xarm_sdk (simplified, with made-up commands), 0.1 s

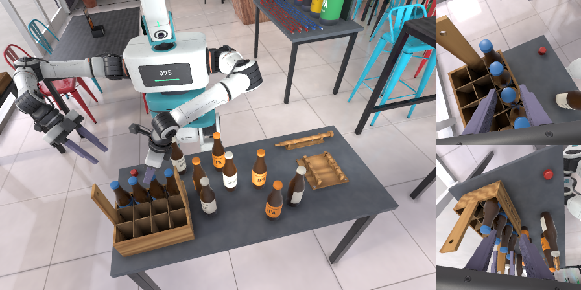R 445 -231 295, 17 55 -82, -95 30 1, 48. L 500 -51 241, -4 -43 -90, -100 8 1, 48. Base. Camera 1031 239 936, -68 -5 -73, 1 100 -7
right.set_servo_cartesian([444.9, -231.0, 294.7, 179.5, 35.3, -107.8])
right.set_gripper_position(318)
left.set_servo_cartesian([500.3, -51.0, 241.2, 179.6, -25.6, -94.4])
left.set_gripper_position(319)
base.move(0.0, 0.0, 0.0)

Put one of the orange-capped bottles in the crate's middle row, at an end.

right.set_servo_cartesian([429.1, -186.0, 291.6, 179.1, 36.3, -105.0])
left.set_servo_cartesian([494.6, -26.9, 282.2, 179.3, -24.9, -92.3])
base.move(0.0, -0.1, 0.0)
